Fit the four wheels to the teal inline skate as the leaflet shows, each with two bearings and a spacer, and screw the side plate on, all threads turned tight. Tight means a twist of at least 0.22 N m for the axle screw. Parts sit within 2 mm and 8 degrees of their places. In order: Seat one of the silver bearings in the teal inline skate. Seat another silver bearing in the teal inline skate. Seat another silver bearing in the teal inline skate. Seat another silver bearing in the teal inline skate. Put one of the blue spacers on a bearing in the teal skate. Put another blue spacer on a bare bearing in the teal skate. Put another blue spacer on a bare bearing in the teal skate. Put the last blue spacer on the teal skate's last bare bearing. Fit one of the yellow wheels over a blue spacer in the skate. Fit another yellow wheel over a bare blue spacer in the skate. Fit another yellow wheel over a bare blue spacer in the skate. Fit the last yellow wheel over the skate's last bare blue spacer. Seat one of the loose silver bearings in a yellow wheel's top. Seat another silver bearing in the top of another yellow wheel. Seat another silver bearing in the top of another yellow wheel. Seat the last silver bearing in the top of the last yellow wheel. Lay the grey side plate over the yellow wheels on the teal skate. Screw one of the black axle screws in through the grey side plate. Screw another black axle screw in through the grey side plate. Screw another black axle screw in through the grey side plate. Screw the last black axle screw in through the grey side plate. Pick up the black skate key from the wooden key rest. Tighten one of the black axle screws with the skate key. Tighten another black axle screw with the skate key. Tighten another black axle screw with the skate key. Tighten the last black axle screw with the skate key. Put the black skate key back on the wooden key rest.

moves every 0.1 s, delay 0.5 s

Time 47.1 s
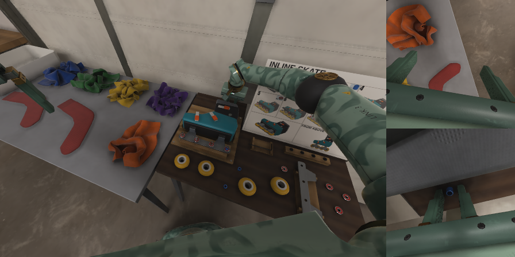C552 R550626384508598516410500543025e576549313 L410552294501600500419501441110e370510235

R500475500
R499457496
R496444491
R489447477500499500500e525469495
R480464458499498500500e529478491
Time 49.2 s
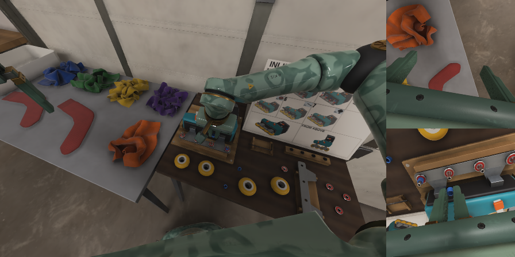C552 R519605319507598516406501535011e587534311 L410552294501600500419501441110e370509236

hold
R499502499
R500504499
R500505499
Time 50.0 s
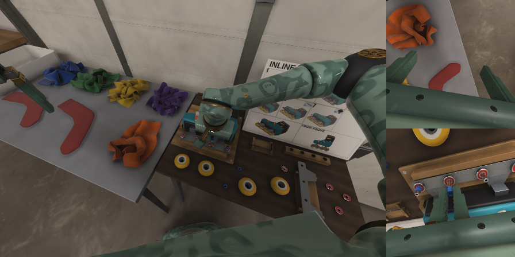C552 R519609318507598516406500535011e586537312 L410552294501600500419501441110e370509235

hold
R500505500
R500511500
R500511499
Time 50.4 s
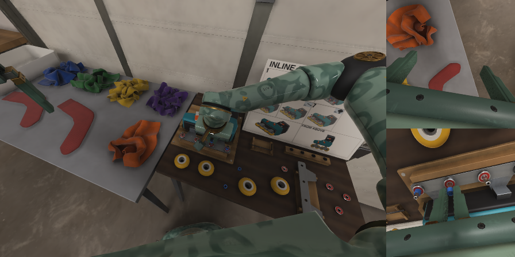C552 R519611318507598516406500535011e586538312 L410552294501600500419501441110e370509235

R501508499500499500500
hold
hold
hold
R500501500500500500514
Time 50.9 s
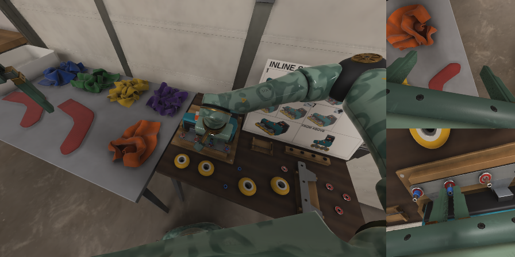C552 R519613318506598516406500535011e585539312 L410552294501600500419501441110e370509236

hold
R500500500
hold
R500497499
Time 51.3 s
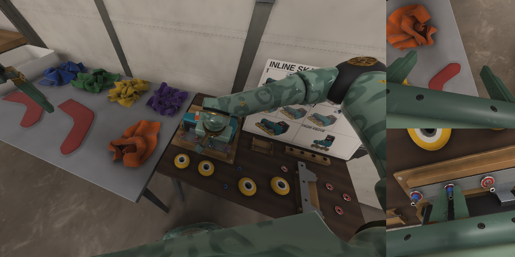C552 R519615318506598516406500534011e586540312 L410552294501600500419501441110e370509236

R500487499e503496499
R500476500
R500469499
R500468499
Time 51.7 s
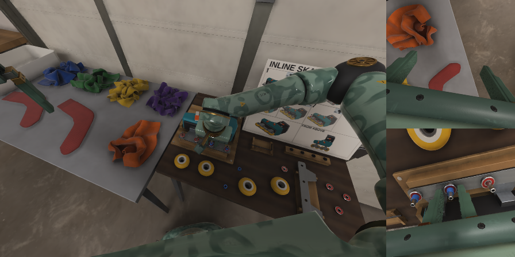C552 R519615318506598516406500534025e585541312 L410552294501600500419501441110e370509235

R500479500
R500492500
hold
hold
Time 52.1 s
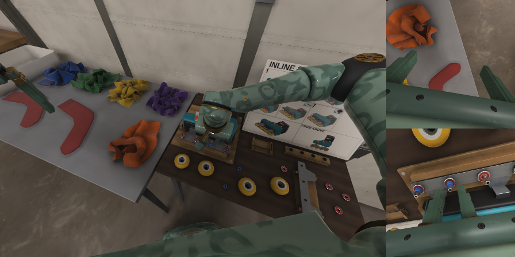C552 R519609318506598517406500534025e586539312 L410552294501600500419501441110e370510236

B499502498
B495509491
B490519482
B485527473
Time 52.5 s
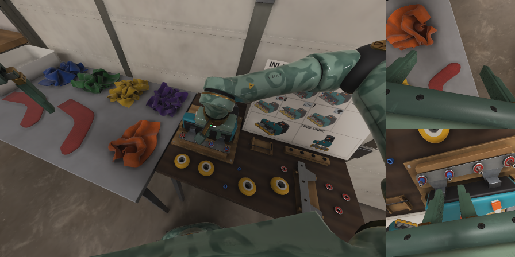C552 R519602318506598516406500534025e587533311 L410552294501600500419501441110e370510236

B482533468
B481535465
B482535465
B484530470
B487523477
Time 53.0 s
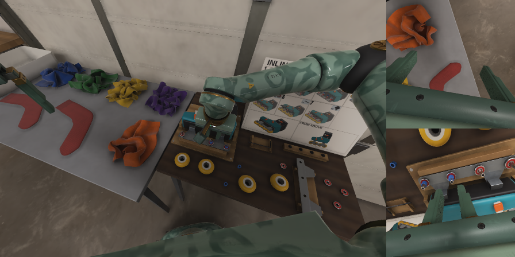C552 R518602318506599516406500534025e586533311 L410552294501600499419500441110e369510235

B492514487
hold
hold
hold
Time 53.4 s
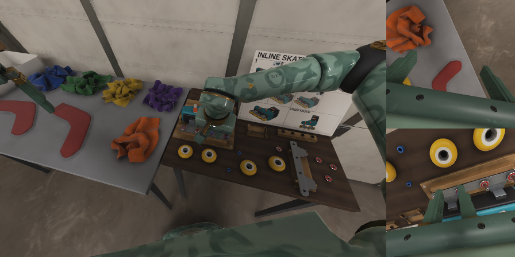C552 R519602318506598516406500534025e587533312 L410552294501600500419501441110e370510236

hold
R500499499
hold
hold
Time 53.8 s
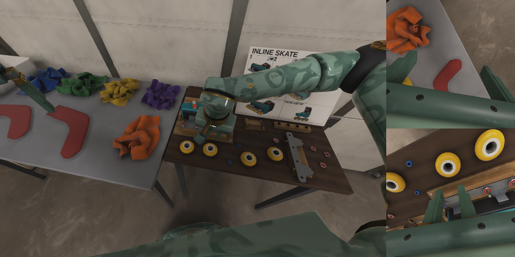C552 R519602318506598517406500534025e587533312 L410552294501600500419501441110e370510236

R511509490497497501500
R524520479494495501500
R535530469491491502500
R539535465489489504500
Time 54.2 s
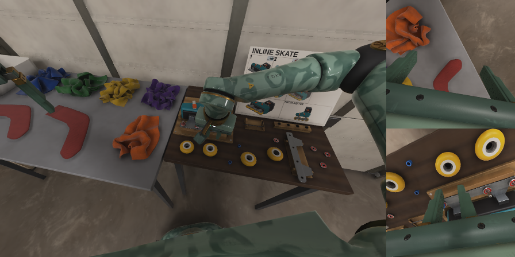C552 R519602318506598516406500534025e587533312 L410552294501600500419501441110e370510236

R532534471491492503500
R520528482495496501500
R508516492497498500500
hold
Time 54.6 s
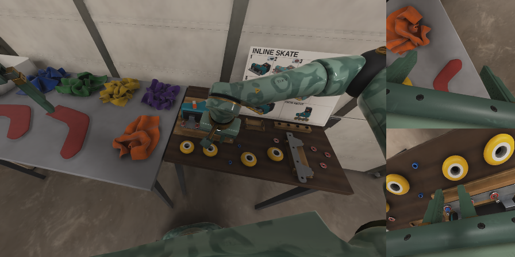C552 R524606314505599512405501531025e592536309 L410552294501600500419501441110e370510236

R500500500500500500500
hold
hold
R500505499
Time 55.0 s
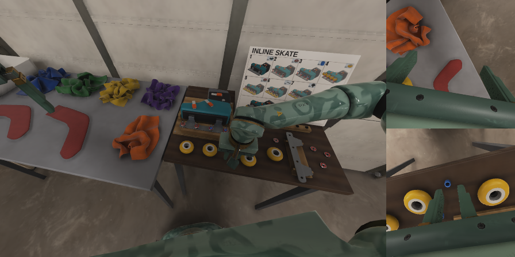C552 R536619303500600501402500520025e606543301 L410552294501600500419501441110e369510236

R500510499
R501512500
R500510500
R500506500
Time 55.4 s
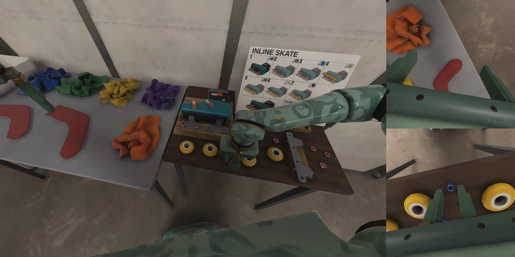C552 R537621302500600500402500519025e606544301 L410552294501600500419501441110e370510236

hold
hold
hold
R500499499500500500475
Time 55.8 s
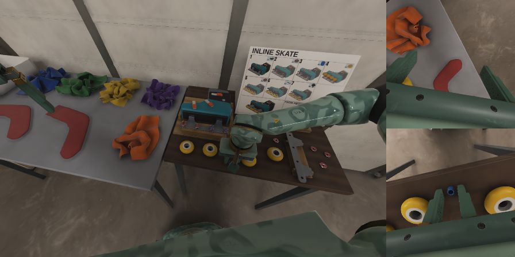C552 R537625302500600500402500519025e606546301 L410552294501600500419501441110e370510236

hold
hold
hold
R497494504
R490484512
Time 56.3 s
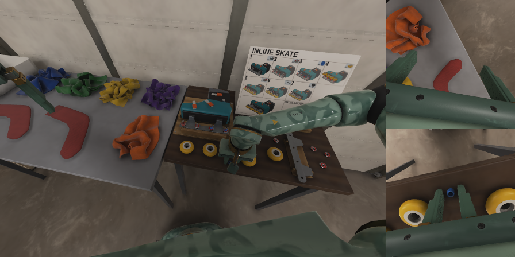C552 R537626302500600500402500519025e606547301 L410552294501600500419501441110e370510236

R480478524
R470477537
R462477546
R460477549
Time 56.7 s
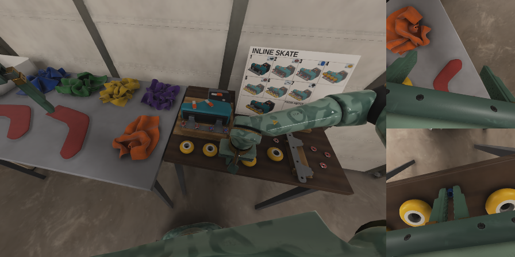C552 R537626302500600500402500519011e606547301 L410552294501600500419501441110e370510236

R460476549
R461477547501500501500
R467484540
R477496529
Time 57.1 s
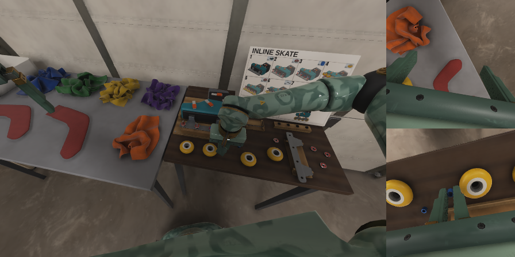C552 R527617314501600500402501519011e598542306 L410552294501600500419501441110e370510236

R487504517
hold
hold
hold
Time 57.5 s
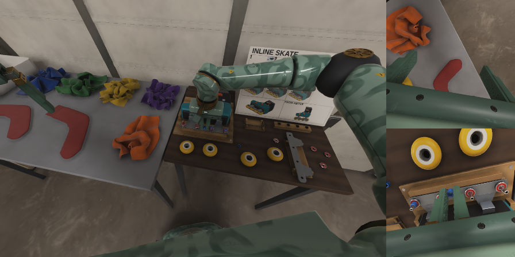C552 R510608334500600499402500519011e580537313 L410552294501600500419500441110e370510236

hold
R499501500
R499503500
R499504500
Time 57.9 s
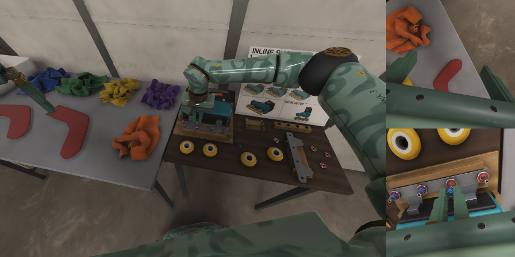C552 R505608341500600500402500519011e572537315 L410552294501600500419501441110e370510236

R500504500
R500505499
R500505499
R500503499
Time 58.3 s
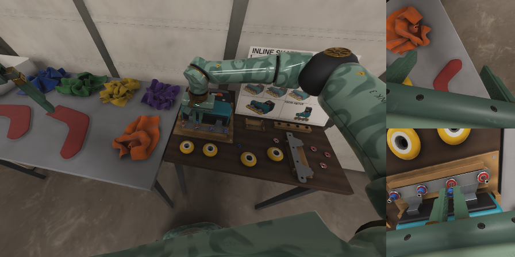C552 R505609341500600500402500519011e572537315 L410552294501600500419501441110e370510236

hold
R500500500
hold
R500501500
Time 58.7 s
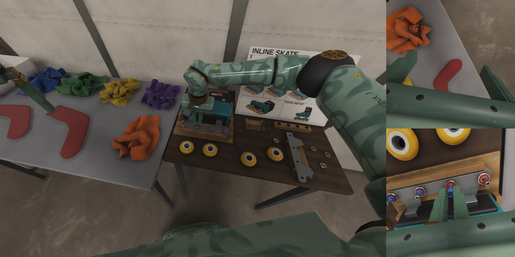C552 R504611341500600500402500519011e571539315 L410552294501600500419501441110e370510236

R501505499
R501510499
R501510500
R500507500
R500504500
hold
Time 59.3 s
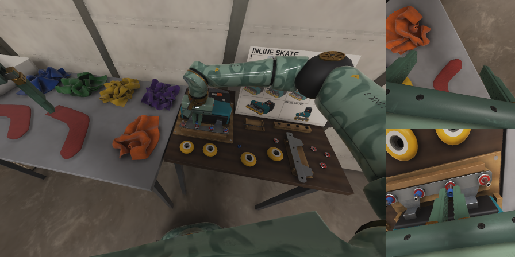C552 R504612341500600500402500519011e571539315 L410552294501600500419501441110e370510236

hold
R500501500500500500514
hold
hold
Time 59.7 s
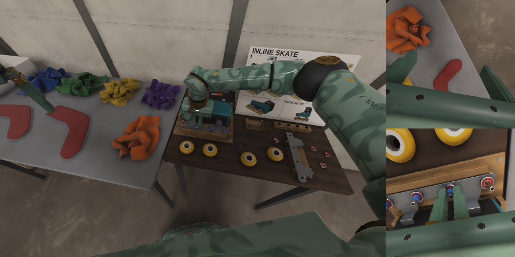C552 R505616341500600500402500519011e570541315 L410552294501600500419501441110e370510236

R501499499
R501491499
R502479499
R513474493
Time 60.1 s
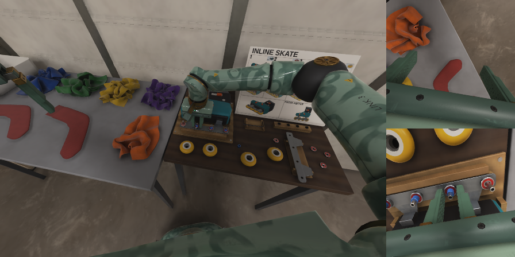C552 R504616341500600500402500519025e570542315 L410552294501600500419501441110e370510236

R531480485
R546492479e547496489
R552503476
R554510475
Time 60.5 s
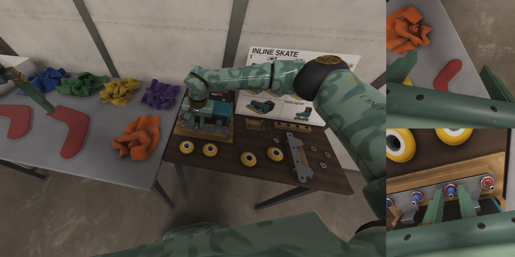C552 R505614341500600500402500519025e571541315 L410552294501600500419501441110e370510236

R554513475
R553514475
R551516476
R541519480
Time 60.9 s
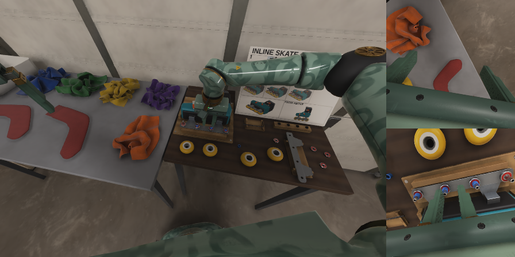C552 R519607335500600501402499519025e584536312 L410552294501600500419501441110e370510236

R523522489
R508519496
R502510499
hold
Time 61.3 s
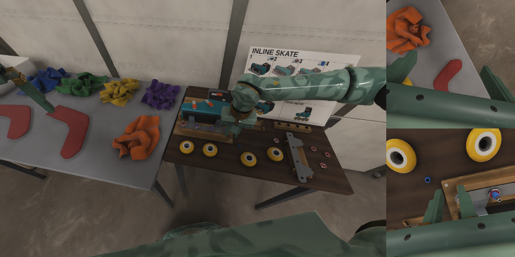C552 R541613325499600501402499519025e605538302 L410552294501600500419501441110e370510236

hold
R500505500
R499510500
R499512500
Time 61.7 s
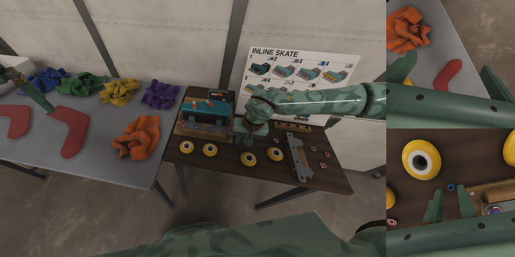C552 R550621320500600500402500519025e614541295 L410552294501600500419501441110e370510235

R499510500
R500506500
hold
hold
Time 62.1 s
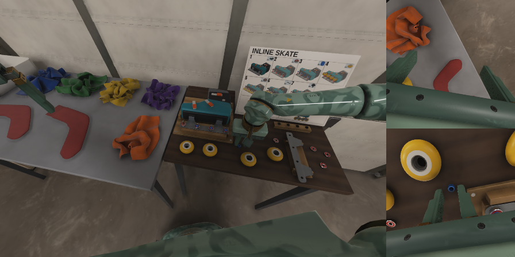C552 R550622321500600500402500519025e614541295 L410552294501600500419501441110e370510236

hold
R500499499500500500475
hold
hold
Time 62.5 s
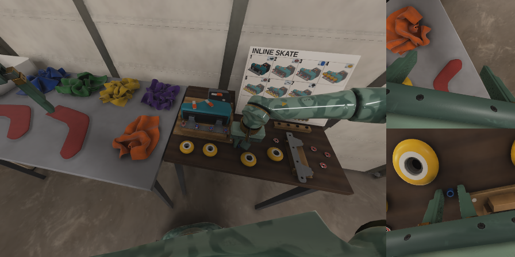C552 R549626321500600500402500519025e613544296 L410552294501600500419501441110e370510236

R500500500
R499491500
R496474501
R483464506
R463465514
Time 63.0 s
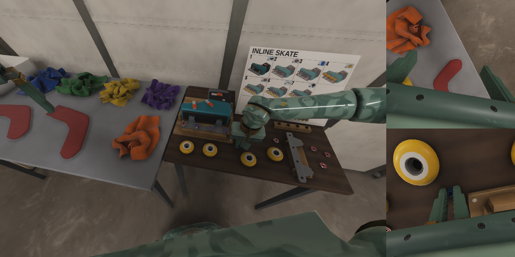C552 R549626321500600500402500519011e613544296 L410552294501600500419501441110e370510236

R445474521
R436483525
R433489526
R434491526
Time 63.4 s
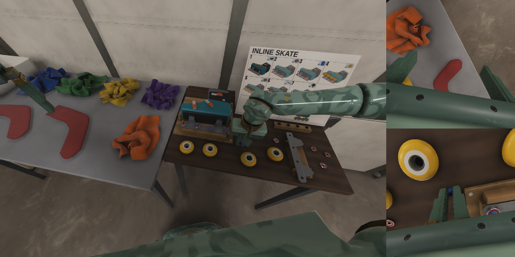C552 R548619321500600500402499519011e613541296 L410552294501600500419501441110e370510236

R434491526
R435492526
R444497522
R460505515
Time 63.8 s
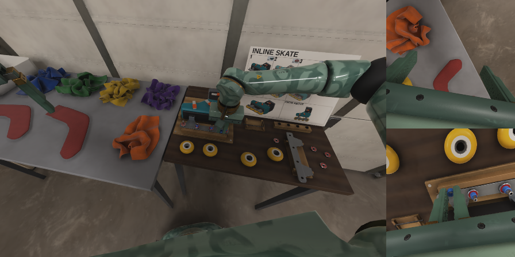C552 R525609330501600499402501519011e596537307 L410552294501600500419500441110e370510235

R478508508
R493505504
hold
hold
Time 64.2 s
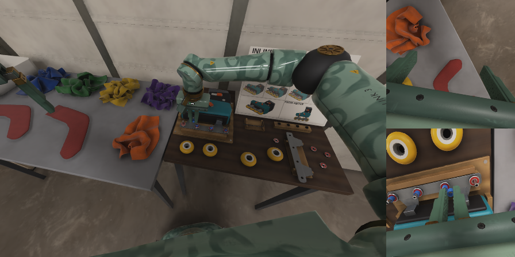C552 R497606341501600499402501519011e568537315 L410552294501600500419500441110e370510236

hold
R500503499
R500505499
R500507499
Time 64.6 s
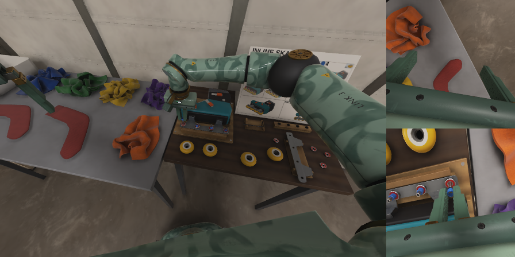C552 R489608344500600500402500519011e555538315 L410552294501600500419501441110e370510236

R500507500
hold
hold
hold
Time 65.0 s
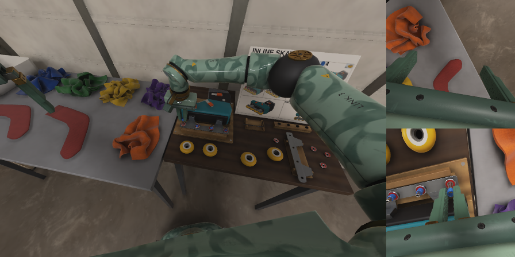C552 R489609344500600500402500519011e555539315 L410552294501600500419501441110e370510236

R501505500
R501511500
R501512500
R500508500
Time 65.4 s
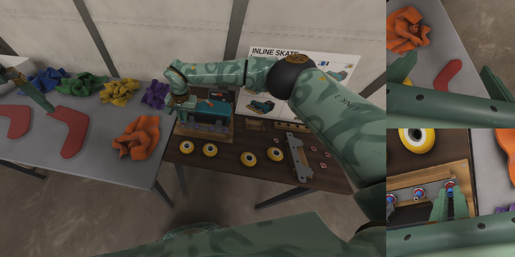C552 R489612344500600500402500519011e554540315 L410552294501600500419501441110e370510236

hold
hold
hold
R500502500500500500540
R500502500500500500540
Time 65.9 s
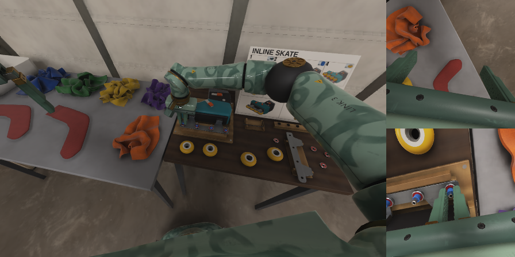C552 R489615344500600500402500519011e554543315 L410552294501600500419501441110e370510236

R500500499500500500537
hold
hold
hold
